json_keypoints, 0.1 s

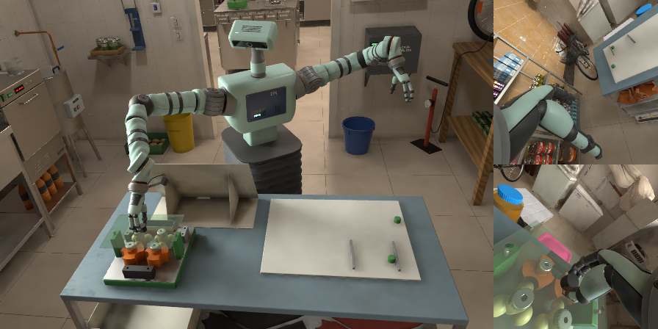R 470 -632 158, 1 0 -100, 78 -63 1, 19, tips 13 23 104, 20 55 105, 5 54 105. L 360 471 330, 0 0 -100, -100 0 0, 81, tips 13 10 103, 18 -89 104, 3 -89 105. Base. Camera 1573 -611 1003, -81 27 -53, 36 93 -9
{"right": {"points": [468.6, -632.6, 278.0, 455.1, -620.1, 157.8, 485.2, -644.5, 158.1], "thumb": [12.5, 23.4, 104.1], "index": [20.1, 55.2, 104.9], "middle": [5.4, 54.4, 105.2]}, "left": {"points": [359.4, 470.7, 449.8, 309.5, 470.5, 329.6, 410.1, 470.5, 330.0], "thumb": [12.7, 10.3, 103.3], "index": [17.8, -89.0, 104.3], "middle": [3.4, -89.5, 105.3]}, "base": [0.0, 0.0, 0.000]}

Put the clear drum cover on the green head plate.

{"right": {"points": [467.8, -630.0, 276.8, 459.4, -622.9, 156.7, 477.7, -637.9, 156.8], "thumb": [14.1, 40.4, 99.1], "index": [19.2, 46.6, 102.7], "middle": [4.6, 46.6, 101.7]}, "left": {"points": [359.2, 471.1, 449.8, 309.3, 470.8, 329.6, 409.9, 470.7, 329.9], "thumb": [12.7, 10.2, 103.3]}, "base": [0.1, 0.1, -0.001]}
